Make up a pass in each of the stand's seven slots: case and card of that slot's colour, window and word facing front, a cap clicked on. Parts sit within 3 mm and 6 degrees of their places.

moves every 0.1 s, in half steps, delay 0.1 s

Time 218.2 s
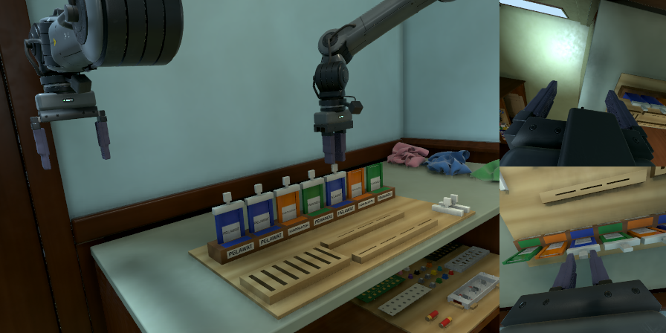C511 R554546487499600501419500442028e616445465 L417524423500600500582500557094e473477352

R572490483498454499500
R599514476498438499500
R607528476500426500500
R611538474500422500500e565462482
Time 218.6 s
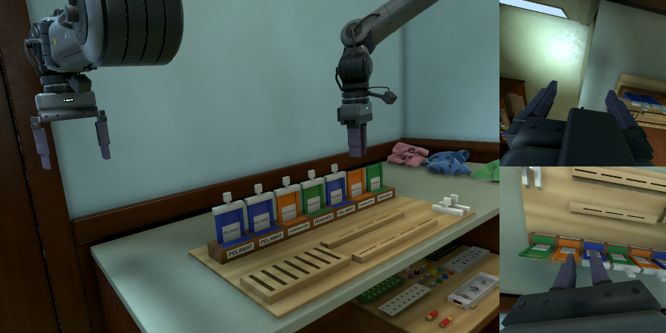C511 R571545483500600500447500415028e629438464 L417524423500600500582500557094e473477352

R611540474500422500500e557462483
R610540475500422500500
R611540474500422500500
R609542474500422500500
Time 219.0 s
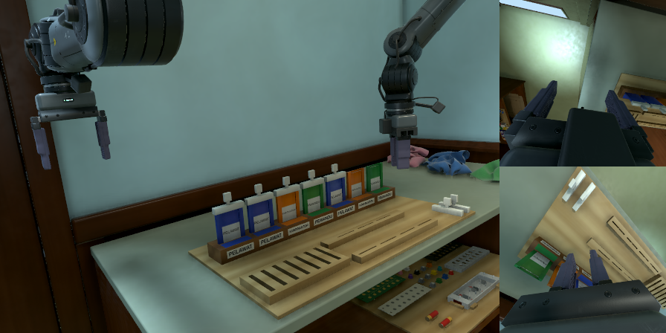C511 R595554477500600500504500400028e642430460 L417524423500600500582500557094e473476352

R604544476500424500500
R585542480500440500500
R564540486500458500500
R535538493500476500500
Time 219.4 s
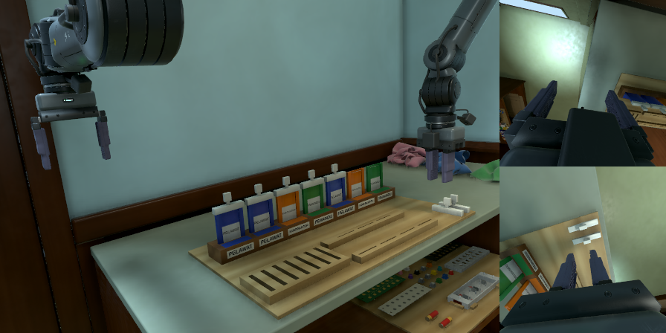C511 R616564473500600500552500414028e648428456 L417524423500600500582500557094e473477352

R511534496
R500526500
R500518500
R500512500
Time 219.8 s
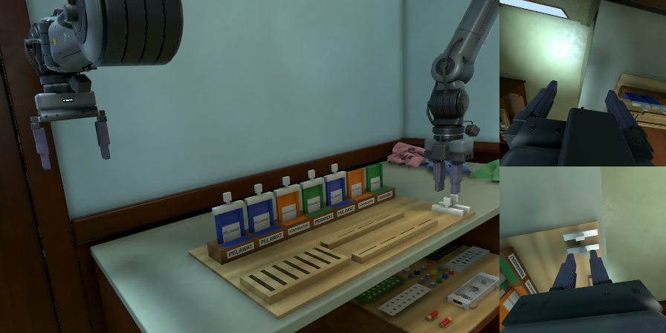C511 R619571472500600500558500418028e647432455 L417524423500600500582500557094e473477352

R498508499
hold
R502500501
hold
hold
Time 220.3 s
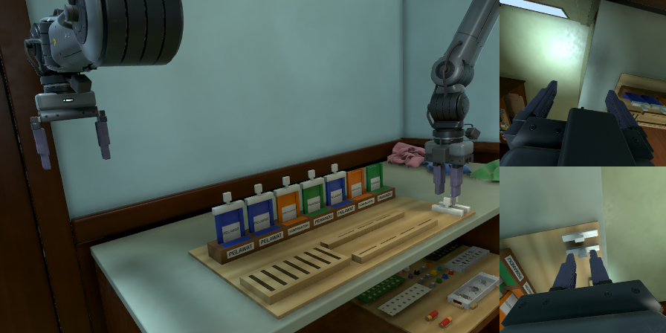C511 R619572472500600500558500418028e646434455 L417524423500600500582500557094e473477352

R500510500
R500520500
R498526499
R500530500
